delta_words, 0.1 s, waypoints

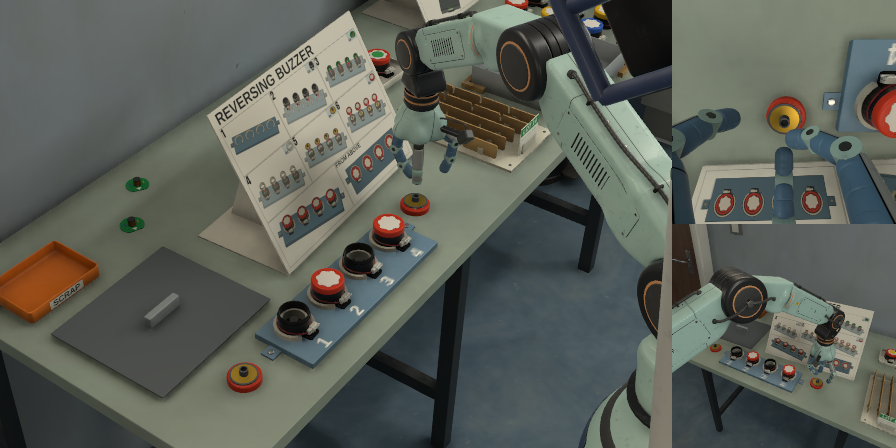R 151 1124 1546, 1 100 0, -91 1 -41, 34, tips 0 -52 144, 9 5 144, -11 6 144. Base. Camera 1996, 0 62 78, 100 -1 0

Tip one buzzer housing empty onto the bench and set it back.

R tipleft 1 open 10t500491503i502502502m498501502 B499501500
